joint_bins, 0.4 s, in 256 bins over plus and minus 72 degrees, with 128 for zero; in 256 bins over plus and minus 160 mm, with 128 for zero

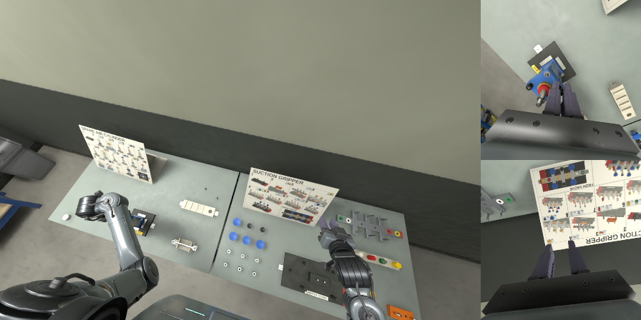R joints -38 12 11 136 -20 -51 26, 363 -300 314, 71 0 -71, 0 100 -1, 30. L joints -5 4 51 94 64 -97 110, 177 583 172, 0 0 -100, 70 -71 0, 9. Torso joints 700. Base. Head 15 64. Camera 220 16 992, 42 11 -90, 26 -97 0

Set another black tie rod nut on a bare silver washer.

128 128 128 128 128 128 128 81 128 125 131 131 114 129 106 22 128 128 128 128 128 128
